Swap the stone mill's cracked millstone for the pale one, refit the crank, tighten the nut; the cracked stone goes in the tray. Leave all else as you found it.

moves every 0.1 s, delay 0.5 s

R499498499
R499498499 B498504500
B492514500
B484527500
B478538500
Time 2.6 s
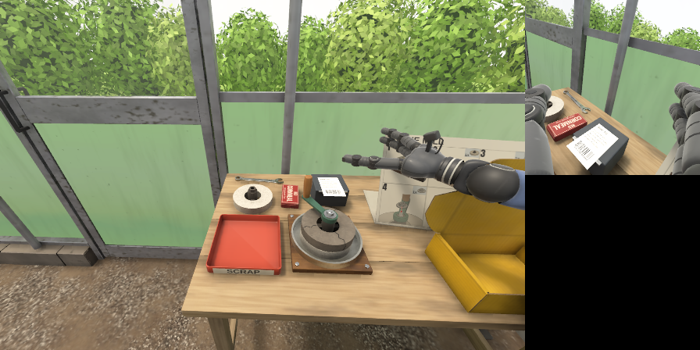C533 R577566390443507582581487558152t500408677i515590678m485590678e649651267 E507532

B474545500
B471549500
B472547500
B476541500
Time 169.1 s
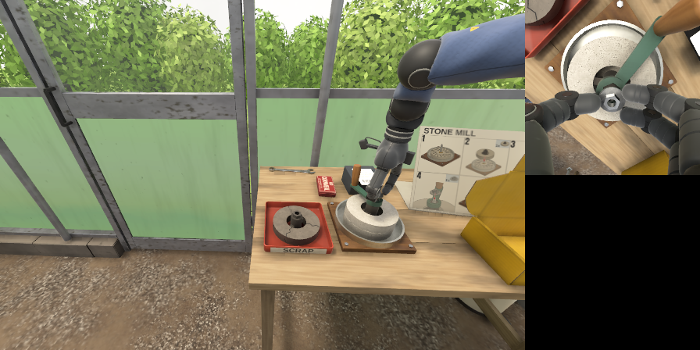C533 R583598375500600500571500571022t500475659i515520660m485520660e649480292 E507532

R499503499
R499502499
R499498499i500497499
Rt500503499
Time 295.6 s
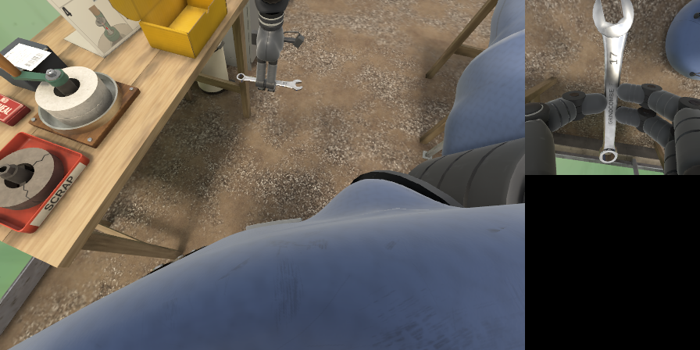C567 R504621387500600500478500402010t500482659i515514661m485514661e608516381 E480566

R504446507500496499500e501457480
R503449507500497499500e499457479
R502456506500498499500e497456477
R502464504500498499500e496459477
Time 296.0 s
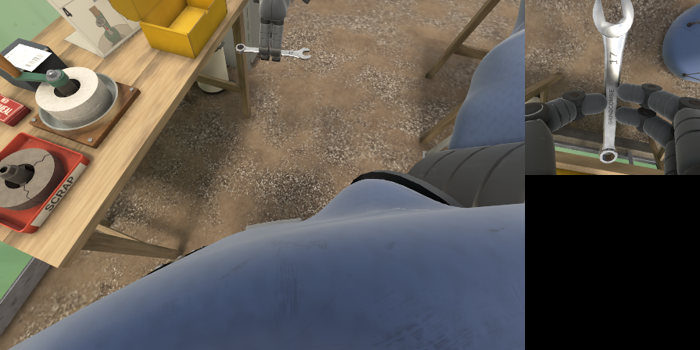C567 R506598390500600500483500401010t500482659i515514661m485514661e611503376 E480566

R502474502e497467480
R501483501e498479487
R500492500500500500500e500492495
Re501500499
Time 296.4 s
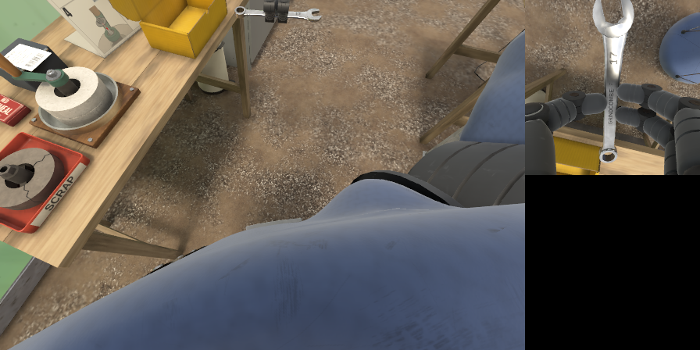C567 R508576394500600500488500401010t500482659i515514661m485514661e612484367 E480566

R499499499
hold
hold
hold
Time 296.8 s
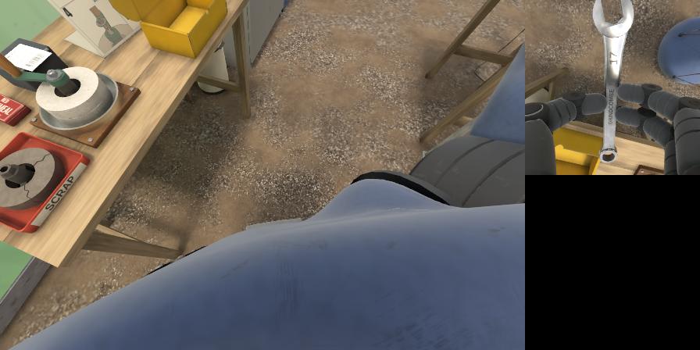C567 R509567395500600500490500401010t500482659i515514661m485514661e610469358 E480566

R498498497
hold
hold
hold
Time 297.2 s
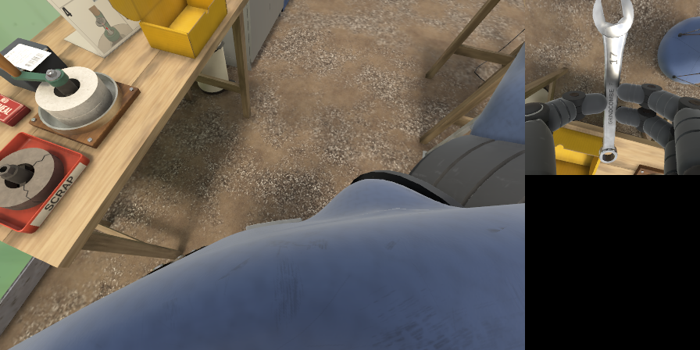C567 R509567395500600500490500401010t500482659i515514661m485514661e610468358 E480566

B500500501
B500500508
B500500518
B500500529
